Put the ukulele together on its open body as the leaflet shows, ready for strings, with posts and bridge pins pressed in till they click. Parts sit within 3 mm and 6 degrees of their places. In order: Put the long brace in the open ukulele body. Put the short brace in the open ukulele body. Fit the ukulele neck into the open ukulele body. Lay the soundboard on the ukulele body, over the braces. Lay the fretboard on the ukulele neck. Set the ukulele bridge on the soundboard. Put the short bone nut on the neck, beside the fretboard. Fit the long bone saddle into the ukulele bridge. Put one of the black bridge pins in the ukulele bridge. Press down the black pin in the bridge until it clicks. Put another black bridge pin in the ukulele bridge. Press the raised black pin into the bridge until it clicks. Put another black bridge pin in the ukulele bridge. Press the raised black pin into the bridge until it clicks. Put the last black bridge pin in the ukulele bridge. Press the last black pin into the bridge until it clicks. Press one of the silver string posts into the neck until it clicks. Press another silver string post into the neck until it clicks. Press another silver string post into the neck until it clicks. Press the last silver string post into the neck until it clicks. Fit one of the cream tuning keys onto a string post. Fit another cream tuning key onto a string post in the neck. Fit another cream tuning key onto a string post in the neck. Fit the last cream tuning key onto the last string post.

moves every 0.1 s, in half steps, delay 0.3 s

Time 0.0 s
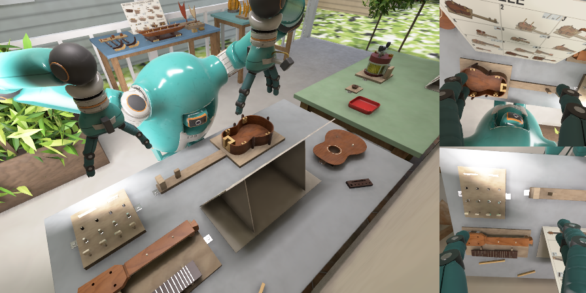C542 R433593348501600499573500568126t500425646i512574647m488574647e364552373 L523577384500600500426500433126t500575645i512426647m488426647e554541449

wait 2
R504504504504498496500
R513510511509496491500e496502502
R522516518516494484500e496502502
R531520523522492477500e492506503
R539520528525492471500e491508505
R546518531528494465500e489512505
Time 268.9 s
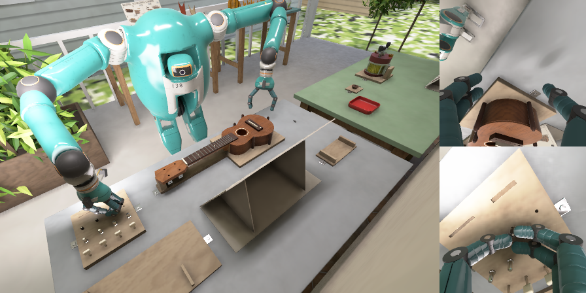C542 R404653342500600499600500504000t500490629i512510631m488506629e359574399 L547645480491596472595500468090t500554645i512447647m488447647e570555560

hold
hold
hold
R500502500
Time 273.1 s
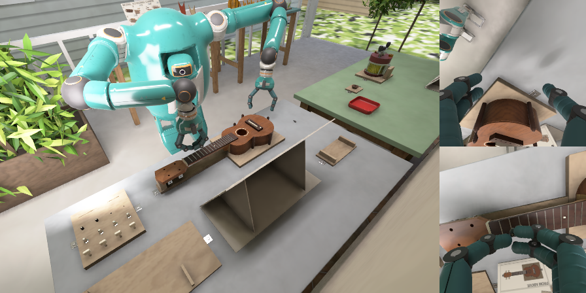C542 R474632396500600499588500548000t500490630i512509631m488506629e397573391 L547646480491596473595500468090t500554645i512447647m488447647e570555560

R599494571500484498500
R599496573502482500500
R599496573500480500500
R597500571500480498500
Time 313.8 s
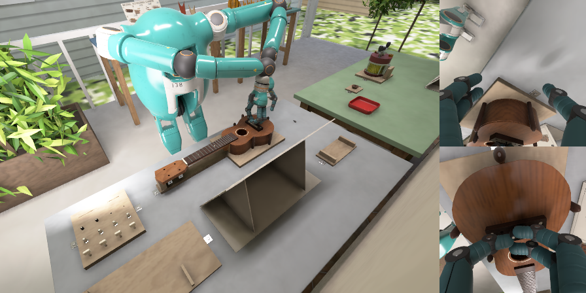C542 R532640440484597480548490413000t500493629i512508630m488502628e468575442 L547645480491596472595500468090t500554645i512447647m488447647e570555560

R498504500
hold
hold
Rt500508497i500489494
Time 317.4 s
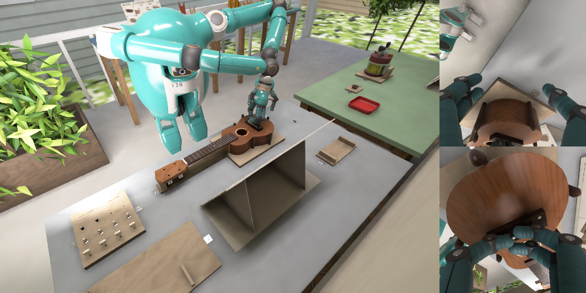C542 R532640441476594476528483405000t500493629i512508630m488501628e472574457 L547645480491596472595500468090t500554645i512447647m488447647e570555560

hold
Rt500505498i500491496m500499500
Rt500503499i500492497m500501500
Rt500502500i500493498m500502501
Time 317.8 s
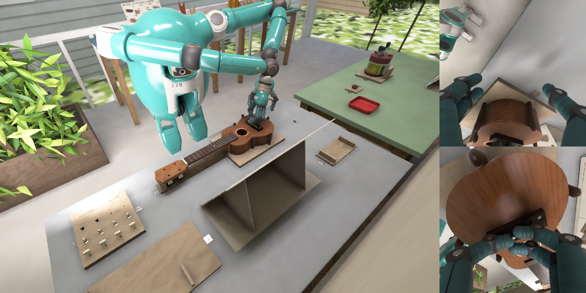C542 R532640441475594476528483405000t500493629i512508630m488501628e473574457 L547645480491596472595500468090t500554645i512447647m488447647e570555560

Rt500501500i500494497
Ri500494498m500502501
Rt500501500i500495498
Ri500496499
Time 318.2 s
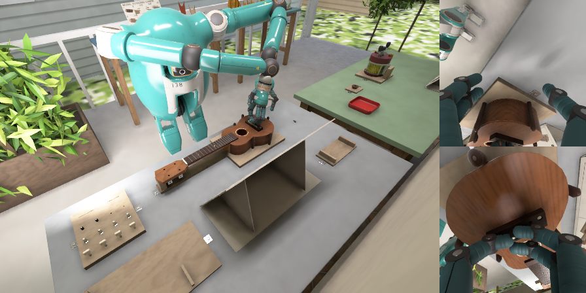C542 R532640441475594476528483405000t500492629i512509630m488503628e473574457 L547645480491596472595500468090t500554645i512447647m488447647e570555560

Rm500501501
Rt500501500i500497500
Ri500499500
Rt500499500i500501500m500500499
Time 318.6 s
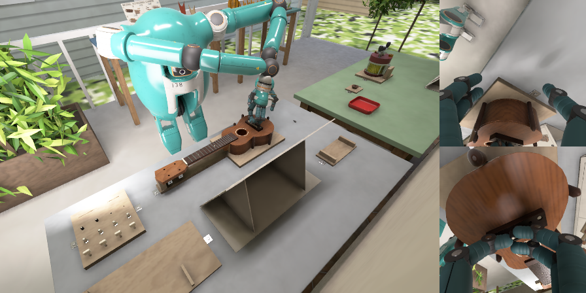C542 R532640441475594476528483405000t500491629i512508630m488504629e473574457 L547645480491596472595500468090t500554645i512447647m488447647e570555560

Rt500498500i500502500m500502500
Rt500496500i500503500m500504500
Rt500495500i500504500m500505500
Rt500494501i500506501m500510501
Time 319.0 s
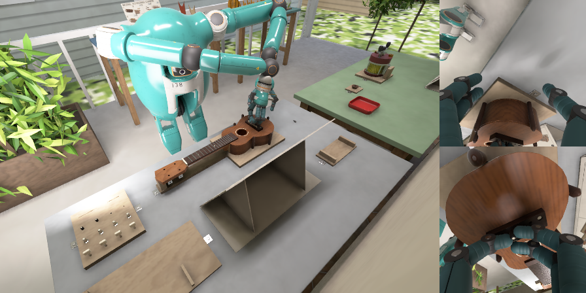C542 R532640441475594476528483405000t500491629i512510630m488504629e473574457 L547645480491596472595500468090t500554645i512447647m488447647e570555560

Rt500494501i500506501m500510502
Rt500495501i500506501m500506501
Rt500495501i500504501m500501501
Ri500500501
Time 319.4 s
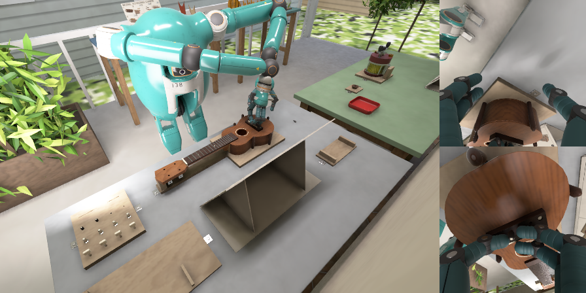C542 R532640441475594476528483405009t500486629i512514630m488511629e473574457 L547645480491596472595500468090t500554645i512447647m488447647e570555560

Ri500498501
Rt500500501i500501500
Rt500502501i500500499
hold
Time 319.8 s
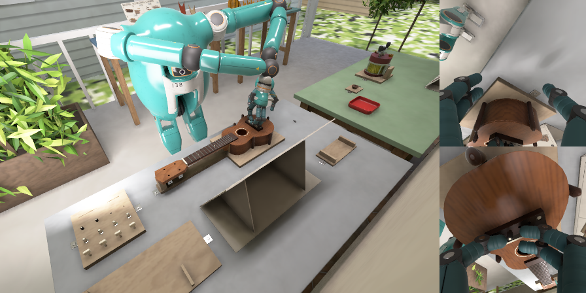C542 R532640440475594476528483405015t500484628i512517630m488515631e472574457 L547645480491596472595500468090t500554645i512447647m488447647e570555560

hold
R500498500i500500501
R500494500502500500500t500499501i500498501
R500494500506496495500t500498501
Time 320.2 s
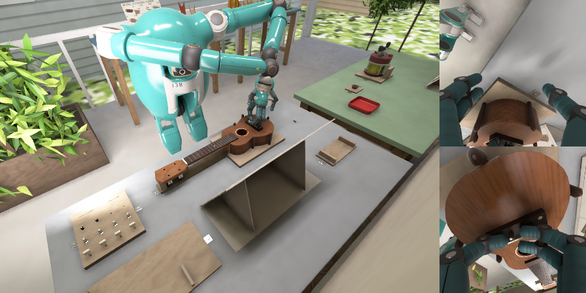C542 R532640441475594476528483405013t500486629i512516630m488514631e472574457 L547645480491596472595500468090t500554645i512447647m488447647e570555560

R500496502507490491500t500499500
R500498500511486489500
R502498502513486488500
R502500502511490491500
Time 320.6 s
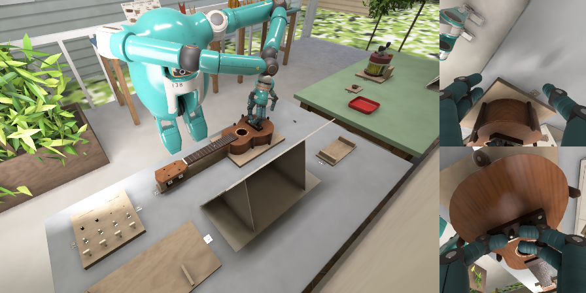C542 R532639441478595478530485406013t500485630i512515630m488514631e472573452 L547645480491596472595500468090t500554645i512447647m488447647e570555560

R502500502507494493500
R500500502504496498500
R500500500
R500500500
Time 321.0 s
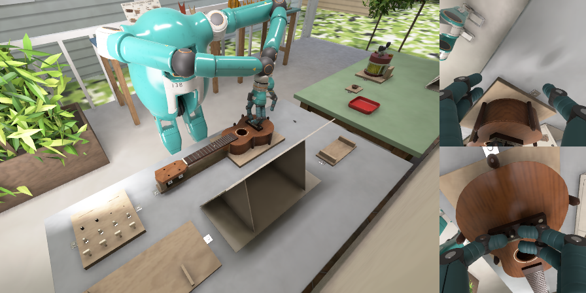C542 R533639441487598483538489408013t500485629i512514630m488514631e467572440 L547645480491596472595500468090t500554645i512447647m488447647e570555560

hold
hold
hold
hold
R500500498
